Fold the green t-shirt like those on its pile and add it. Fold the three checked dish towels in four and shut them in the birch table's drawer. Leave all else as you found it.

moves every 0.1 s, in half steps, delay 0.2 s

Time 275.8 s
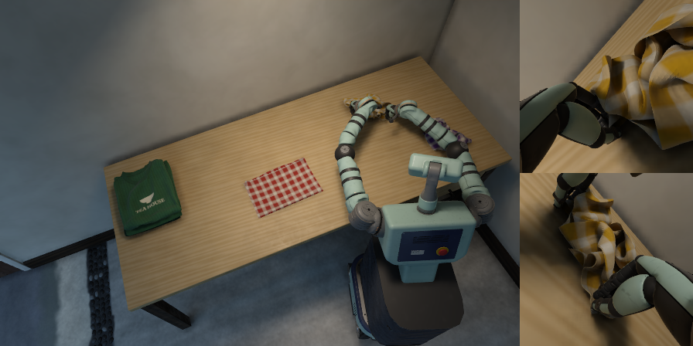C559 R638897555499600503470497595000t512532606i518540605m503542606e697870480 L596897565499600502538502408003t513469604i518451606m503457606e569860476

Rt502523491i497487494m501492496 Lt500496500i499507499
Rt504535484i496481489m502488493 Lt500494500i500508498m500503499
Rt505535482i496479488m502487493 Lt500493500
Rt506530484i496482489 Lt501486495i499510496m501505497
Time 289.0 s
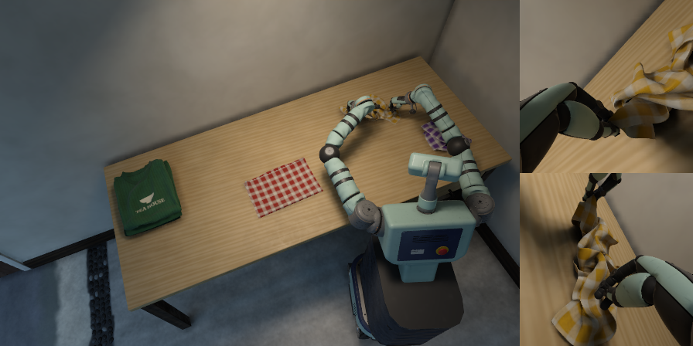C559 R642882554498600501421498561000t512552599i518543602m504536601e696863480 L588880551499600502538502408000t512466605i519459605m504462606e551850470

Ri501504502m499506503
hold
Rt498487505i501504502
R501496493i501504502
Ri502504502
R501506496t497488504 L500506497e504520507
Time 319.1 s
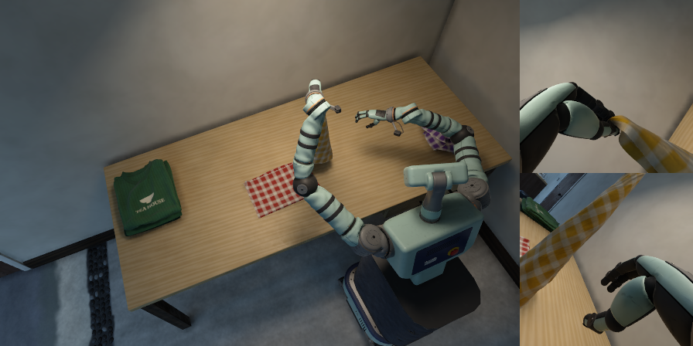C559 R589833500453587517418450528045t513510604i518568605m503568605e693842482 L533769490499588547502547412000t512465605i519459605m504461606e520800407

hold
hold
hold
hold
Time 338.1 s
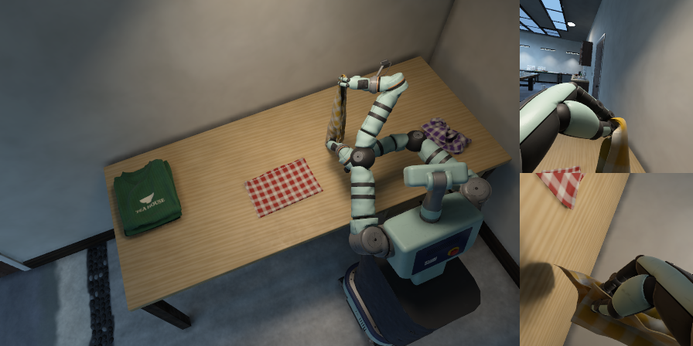C559 R562862496535557574410500543000t513529606i518542605m503541606e639832471 L559769504442547566581535547000t511465605i518460605m504461606e575800432

Rt504533483i497478488m501488493
hold
R501496496
R510488490492496503500
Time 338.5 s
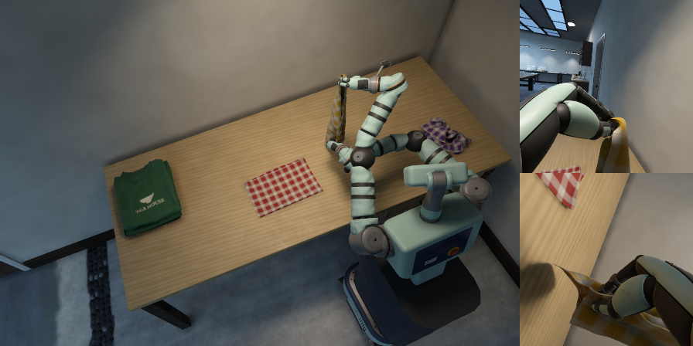C559 R562862496535557574410500543000t513530605i518541605m504541606e639832471 L559769504442547566581535547000t511465605i518460605m504461606e575800432

R518478484482492507500
R524474481476490510500
R527472481476488510500
R528472486477488511500
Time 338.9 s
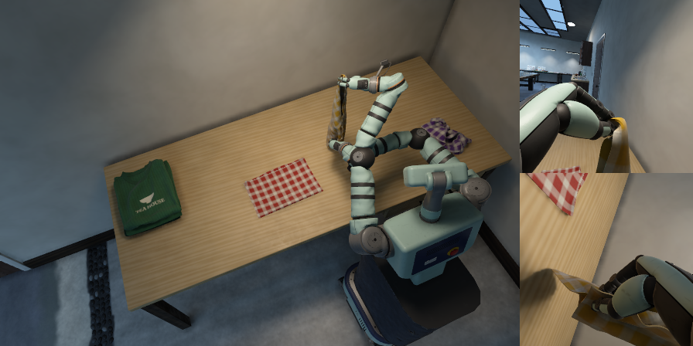C559 R565859493529567569408500539000t513530605i518541605m504541606e645831474 L559769504442547566581535547000t511465605i518460605m504461606e575800432

R528474488479490510500
R527474490479492510500
R528474491480492511500
R530474493483490511500
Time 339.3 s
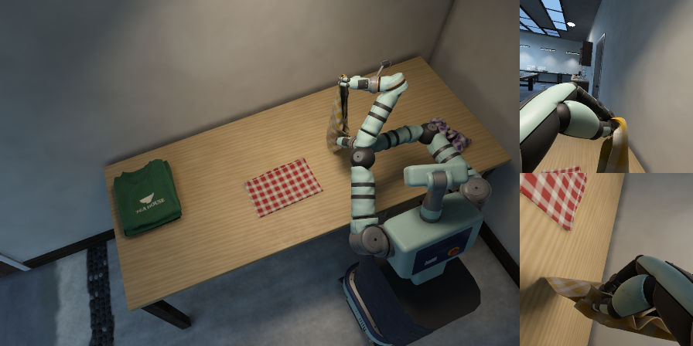C559 R571854491517579558405498531000t513530605i518541605m504541606e655830478 L559769504442547566581535547000t511465605i518460605m504461606e575800432

R531474494483490511500
R534474497480490511500
R534476500482492510500
R523484500487496507500
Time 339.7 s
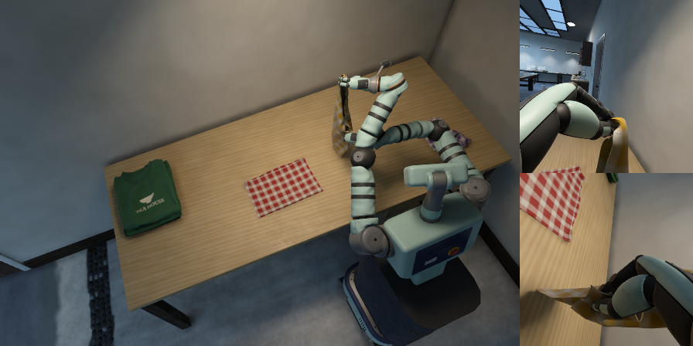C559 R577849489505588548403493524000t513530605i518540605m504541606e666830482 L559769504442547566581535547000t511465605i518460605m504461606e575800432

R507492499
hold
hold
hold
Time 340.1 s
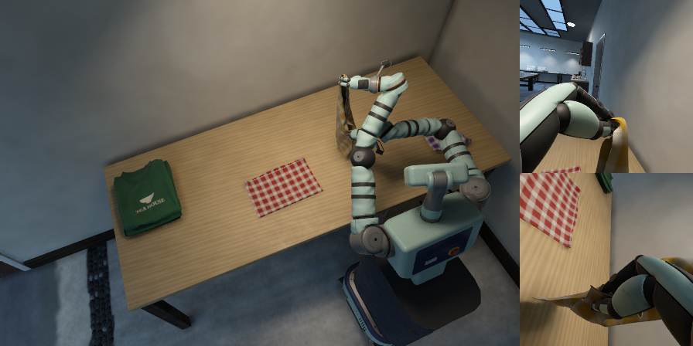C559 R580847490502590543403491523000t513530605i518540605m504541606e670831482 L559769504442547566581535547000t511465605i518460605m504461606e575800432

hold
hold
R497498497
hold
R499496496
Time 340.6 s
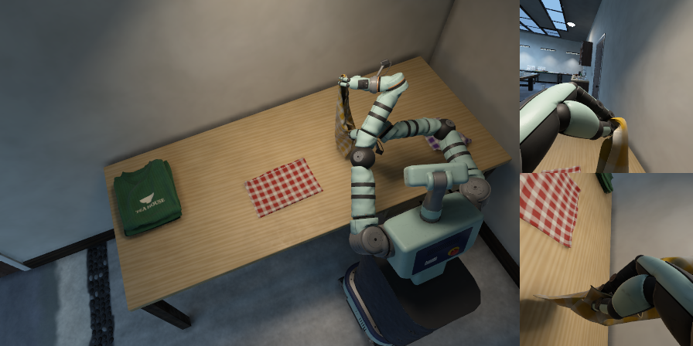C559 R580848490502590543403491523000t513530605i518540605m504541606e670831482 L559769504442547566581535547000t511465605i518460605m504461606e575800432

hold
hold
hold
hold
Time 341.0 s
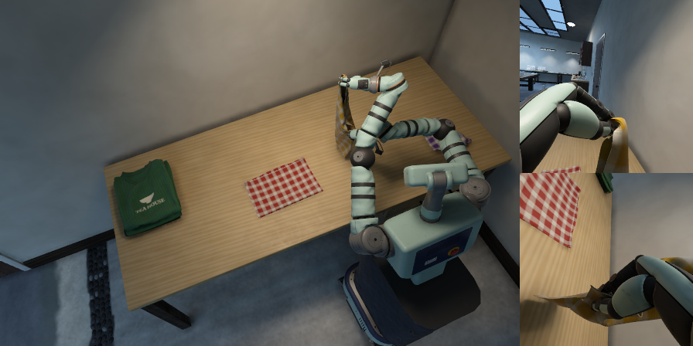C559 R580848490502590543403491523000t513530605i517540605m504541606e670830482 L559769504442547566581535547000t511465605i518460605m504461606e575800432

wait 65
R514484506500498503500 L494500492494512497500
R528472514499496504500 L490502487487522496500e459526513
R533470518499496504500e520502503 L489504486484524496500e462532510
R533468521499498504500e535496501 L487504487483526494500e468528507
R531468520499498504500 L487502487484526493500e470520504
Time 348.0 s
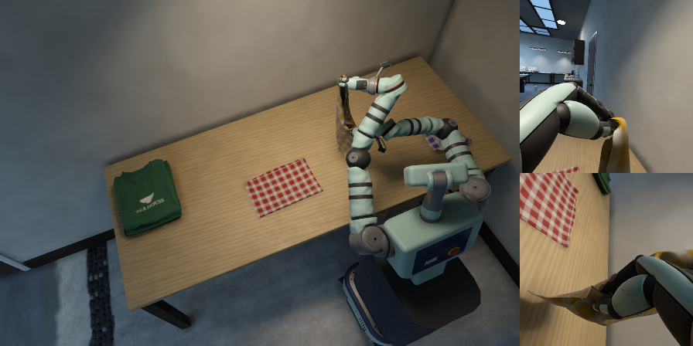C559 R583844492499591542403489521000t513530605i517540605m504541606e675831483 L558770503450553569586535536000t511465605i518460605m504461606e569805434

R531468517499496504500 L487504487486524494500e476520504
R530468518499496504500 L487506490484524496500e482520504
R528468520499498504500 L489504492484526496500e483514503
R527470521499498504500 L486506492483526494500
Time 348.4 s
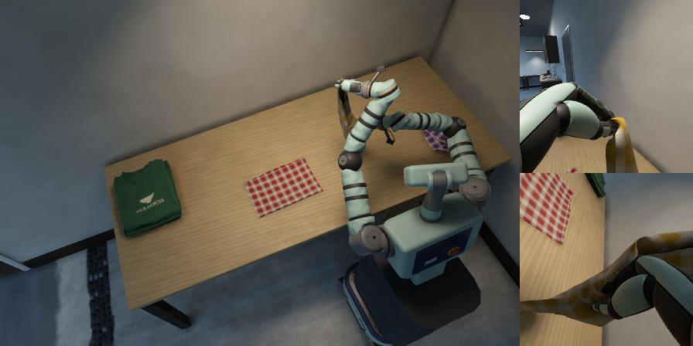C559 R591837497494591541403486519000t513530605i517540605m504541606e683828483 L556772501468564570593534511000t511465605i518460605m504461606e563810435

R526468520499498504500 L486506492483524494500
R526470520499498504500 L486506492483524500500
R526468520499498504500 L486506492484526504500
R523468520499498504500 L487506493484526507500
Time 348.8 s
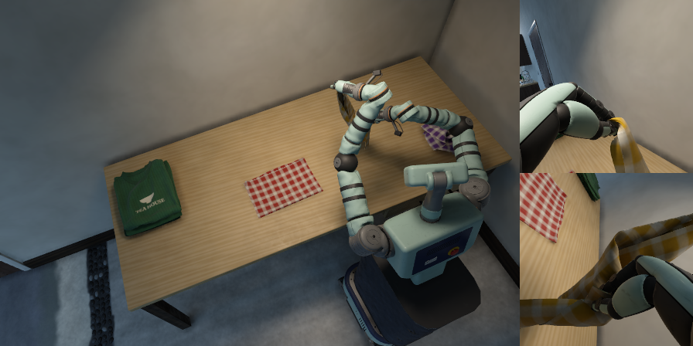C559 R596831502491591540403483517000t513530605i517540605m504541606e688827483 L554774500482573566594532491000t511465605i518460605m504461606e559812435

R523468520501498504500 L486508492485524510500
R521470521501498504500 L486508492485524510500
R521470521500498503500 L486508494486526509500e460502489
R521470521500498503500 L486510494486526509500e457498486
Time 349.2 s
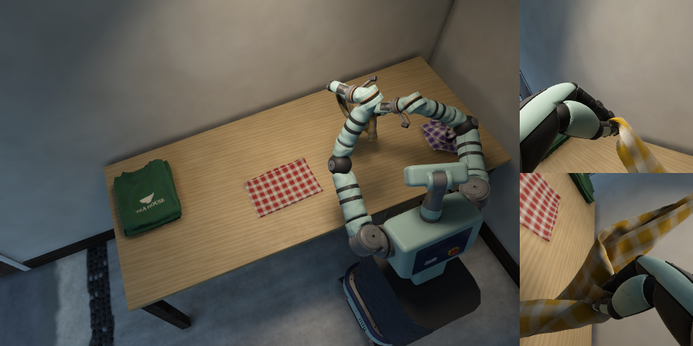C559 R601825507487591539403480516000t513530605i517540605m504541606e692826482 L551776499489579560588535470000t511465605i518460605m504461606e553813434

R520468522499498504500 L484510493485524510500e465500488
R519468521 L484508493483524509500
R519470521500500503500 L486510494484526507500
R517468523500498506500 L487510496486526509500
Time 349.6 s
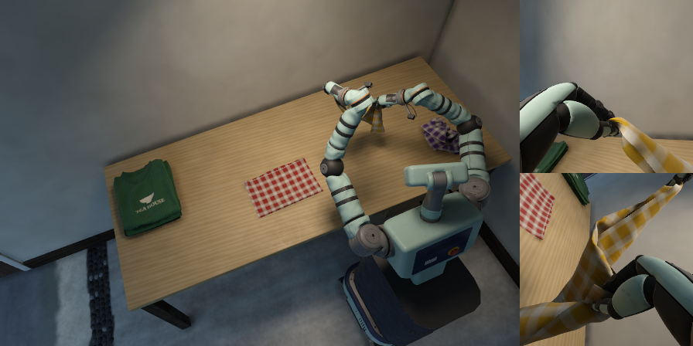C559 R606819512484591538404477514000t513530605i517540605m504541606e694825482 L548779499493585552578537450000t511465605i518460605m504461606e546813431

R517470523 L487512496486526509500
R517468523501498504500 L489510494490526510500
R517468523 L489512494494526511500
R517468523501500504500 L487514496497528511500
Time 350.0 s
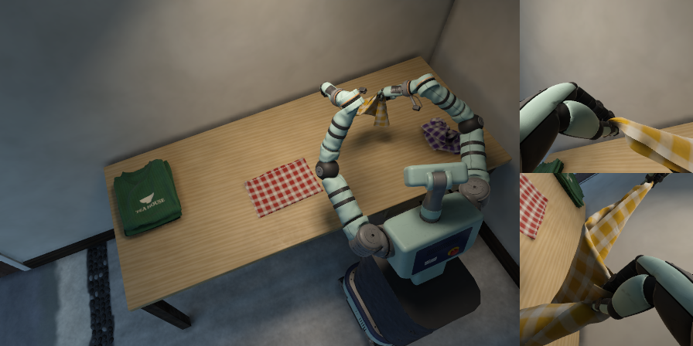C559 R610813518481591537404474513000t513530605i517540605m504541606e695823481 L545782498497590543564535431000t511465605i518460605m504461606e541815430

R516468521501500504500 L487514499500528511500
R514468523501498504500 L489514500500528511500
R514468523501498504500 L487512502500528511500
R514468523501498504500 L487514502500528511500
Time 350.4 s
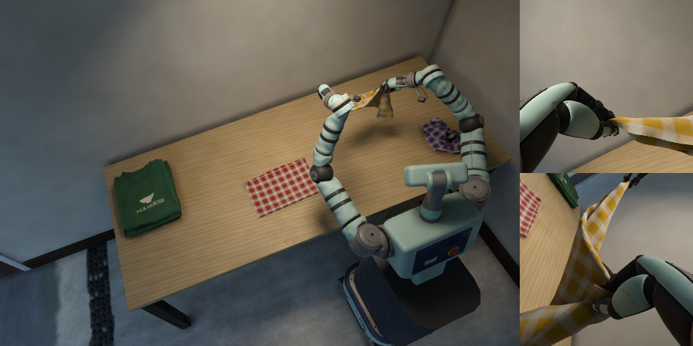C559 R613807523478590537405471512000t513530605i517540605m504541606e694820481 L543786499498591542545539419000t511465605i518460605m504461606e535819428

R514468523 L487516502500528511500
R513466524501500504500 L489516503500530511500
R513466524501500504500 L487516504500530511500i496521488
R513468524501498504500 L487516504500528511500
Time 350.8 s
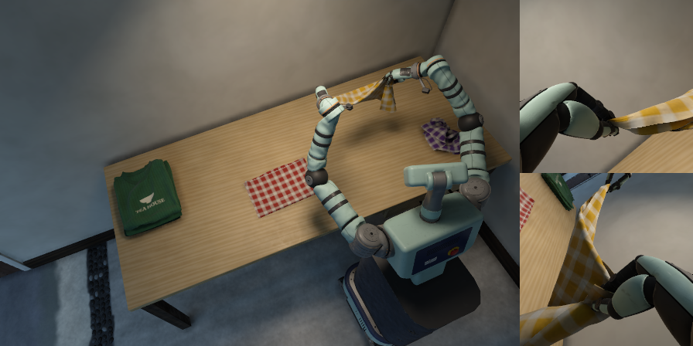C559 R616800529475589537406469511000t513530605i517540605m504541606e691817481 L540790500499590543523542412000t511465605i518460605m504461606e531824426

R510470521 L489514506499526510500
R506480511 L494508503499516507500
R501490501501500501500
hold
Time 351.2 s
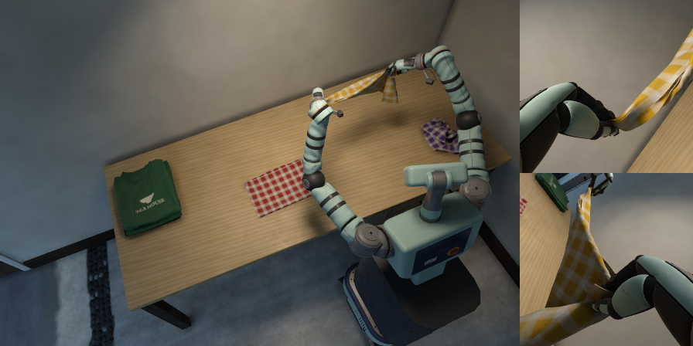C559 R618794535472589537406466509000t513530605i517540605m504541606e688813480 L537794502500591542501542409000t511465605i518460605m504461606e530826425

L501496496
R503498497
hold
hold
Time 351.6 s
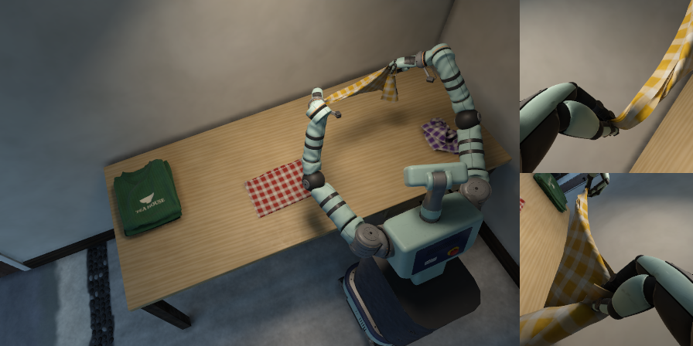C559 R618794535471588537407466509000t513530605i517540605m504541606e688813480 L537794502500591542500542409000t511465605i519460605m504461606e530826425

hold
R503496497
hold
hold
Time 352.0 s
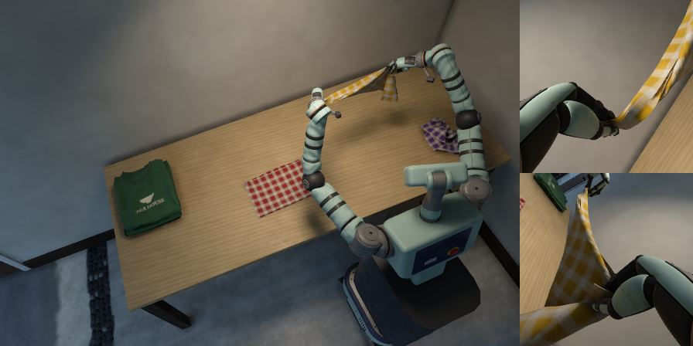C559 R619794535471588537406466509000t513530605i517540605m504541606e688813480 L537794502500591542500542409000t511465605i519460605m504461606e530826425

hold
hold
hold
hold
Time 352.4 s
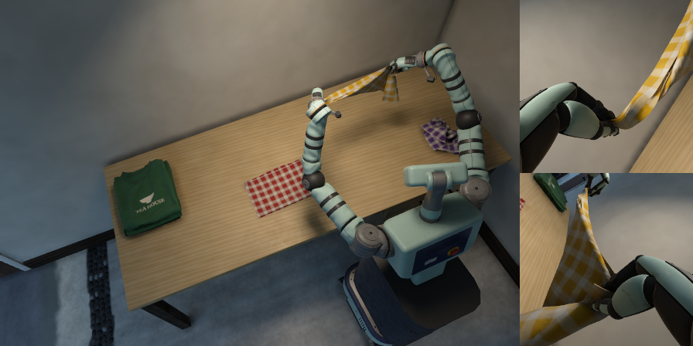C559 R619794535471588537407466509000t513530605i517540605m504541606e688813480 L537794502500591542500542409000t511465605i519460605m504461606e530826425

hold
hold
hold
hold
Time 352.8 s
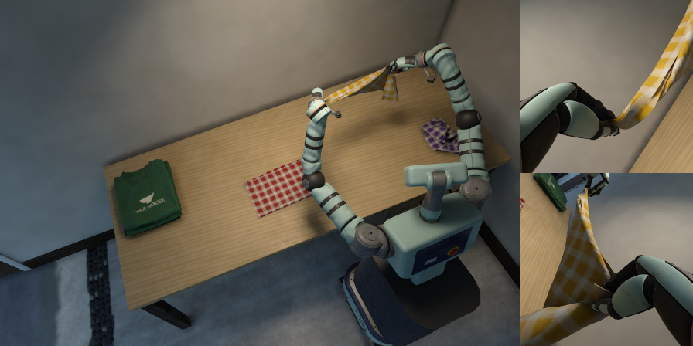C559 R619794535471588537407466509000t513530605i517540605m504541606e688813480 L537794502500591542500542409000t511465605i519460605m504461606e530826425

hold
hold
hold
hold
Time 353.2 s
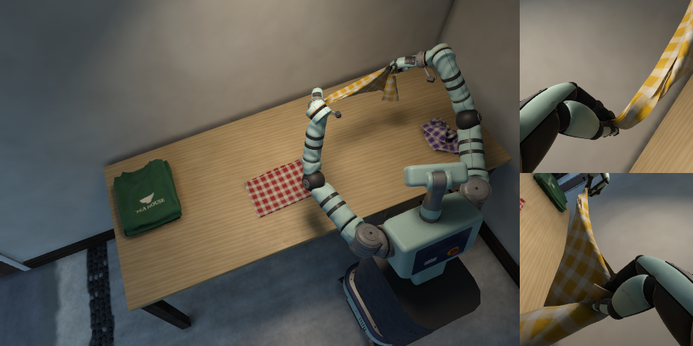C559 R619794535471588537406466509000t513530605i517540605m504541606e688813480 L537794502500591542500542409000t511465605i519460605m504461606e530826425

hold
hold
hold
hold
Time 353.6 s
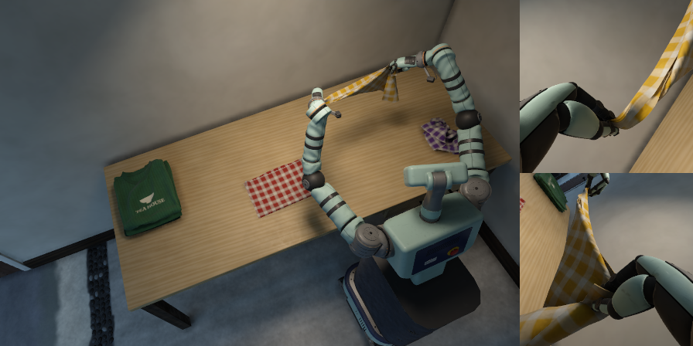C559 R619794535471588537407466509000t513530605i517540605m504541606e688813480 L537794502500591542500542409000t511465605i519460605m504461606e530826425

hold
hold
hold
hold
hold
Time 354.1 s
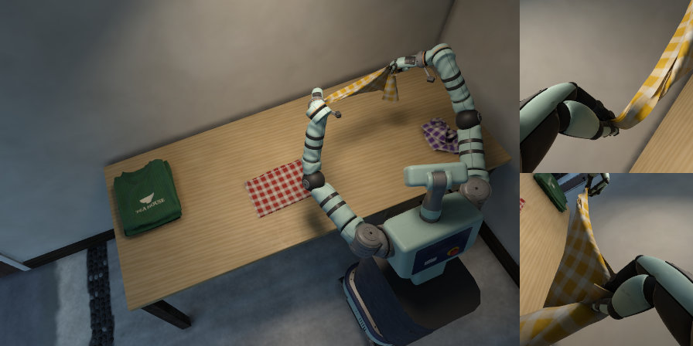C559 R619794535471588537406466509000t513530605i517540605m504541606e688813480 L537794502500591542500542409000t511465605i519460605m504461606e530826425

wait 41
Rt499508497i500501500m499508500
Rt499508498i501507502m500508500
Rm500508500
Ri500503500m500508499
Ri500501500m500508500
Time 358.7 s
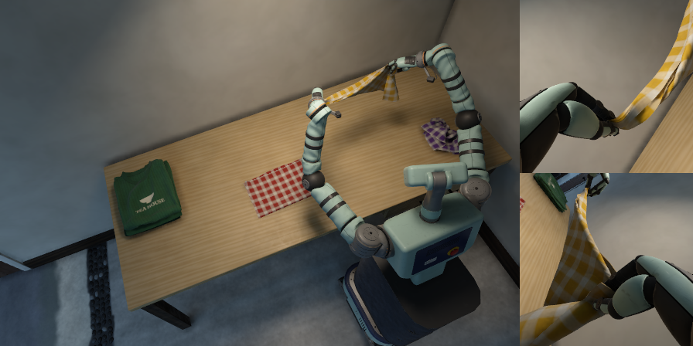C559 R619794535471588537407466509001t512534604i518547607m504549606e688813480 L537794502500591542500542409000t511465605i519460605m504461606e530826425

Ri500499499m500509500
Ri500496498m500511501
Rm500511501
Ri499494497m500511500
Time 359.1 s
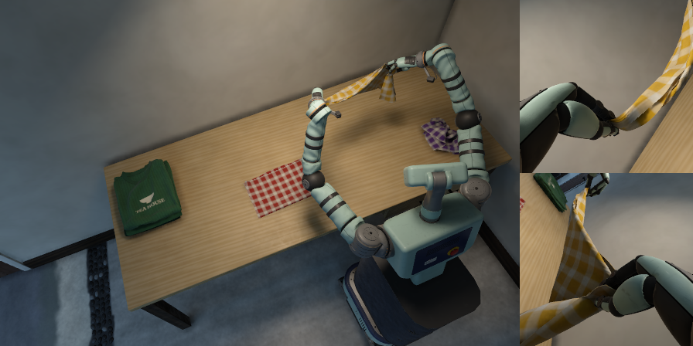C559 R619794535471588537407466509005t511536604i518548606m504559606e688813480 L537794502500591542500542409000t511465605i518460605m504461606e530826425

Ri499493497m499511500
Ri499493496m499510499
Ri499492496
hold
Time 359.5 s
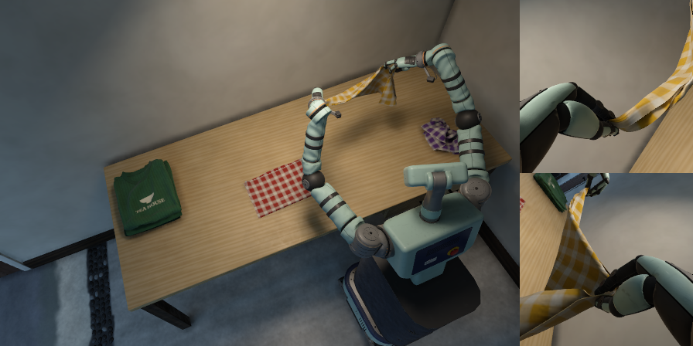C559 R619794535471588537407466509011t510535604i518546605m503573606e688813480 L537794502500591542500542409000t511465605i518460605m504461606e530826425

Ri499492496
R499496496
Ri499492496
Ri499492495
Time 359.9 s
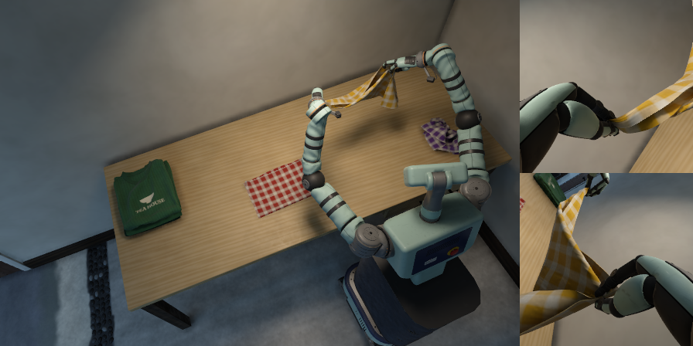C559 R619794535471588537407466509013t509534604i518544603m503576605e688813480 L537794502500591542500542409000t511465605i518460605m504461606e530826425

hold
hold
Ri500492495
hold
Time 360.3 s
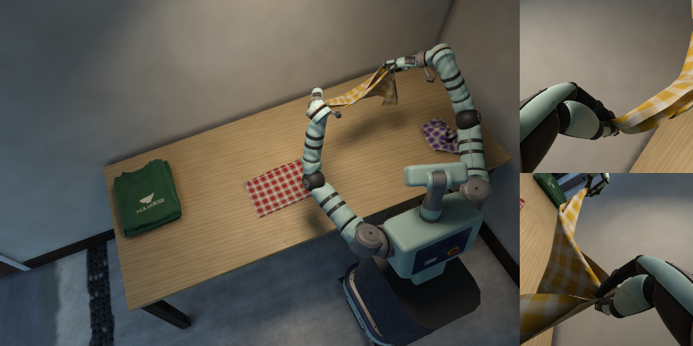C559 R619794535471588537407466509013t509533604i517542602m503576605e688813480 L537794502500591542500542409000t511465605i518460605m504461606e530826425

Ri499492494
Ri498492494
hold
Ri499492494
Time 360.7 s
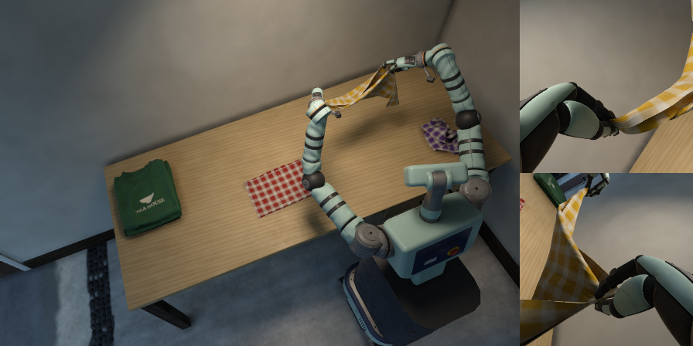C559 R619794535471588537407466509012t508533604i517540600m503576605e688813480 L537794502500591542500542409000t511465605i518460605m504461606e530826425

hold
Ri499492494
Ri499492494
hold
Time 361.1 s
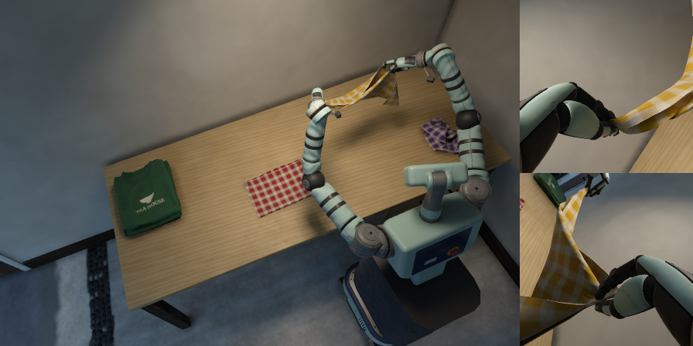C559 R619794535471588537407466509012t508533604i518538598m503576605e688813480 L537794502500591542500542409000t511465605i518460605m504461606e530826425

Ri499492494
hold
hold
Ri499493493
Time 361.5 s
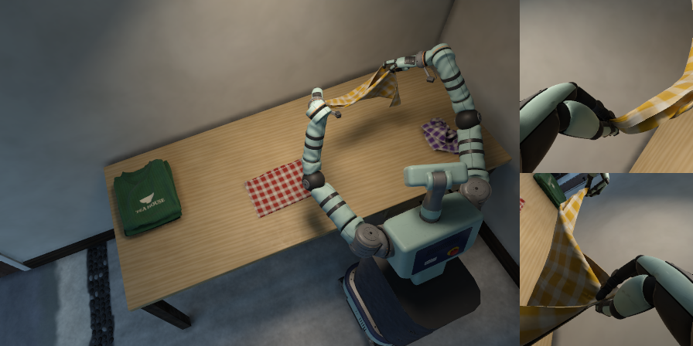C559 R619794535471588537407466509012t507532604i517537597m503576605e688813480 L537794502500591542500542409000t511465605i518460605m504461606e530826425

hold
hold
hold
Ri499493495
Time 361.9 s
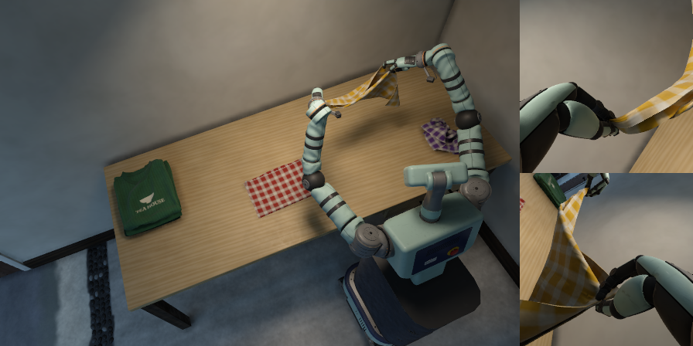C559 R619794535471588537407466509011t507533604i518536595m503576605e688813480 L537794502500591542500542409000t511465605i518460605m504461606e530826425

hold
hold
hold
hold
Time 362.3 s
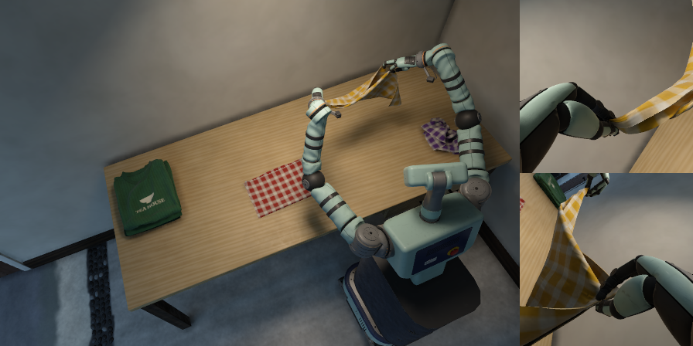C559 R619794535471588537407466509011t507533604i517537595m503576605e688813480 L537794502500591542500542409000t511465605i518460605m504461606e530826425

hold
hold
R506512491500502497500 L517478500501488496500
R510526487 L535460501503476491500
